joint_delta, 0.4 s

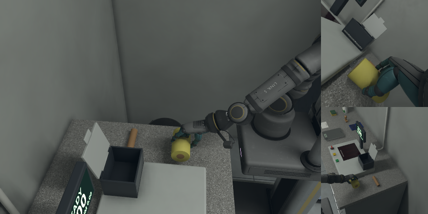R joints 29 -21 71 142 -84 19 124, 397 189 72, 35 0 -94, 94 0 35, 36, tips 12 8 105, 13 75 107, 5 38 54. Torso joints 535. Camera 396 796 802, 9 -72 -68, -99 -11 -1

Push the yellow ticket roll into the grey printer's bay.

R231561206325856625022485t502531493i502469496m500500500
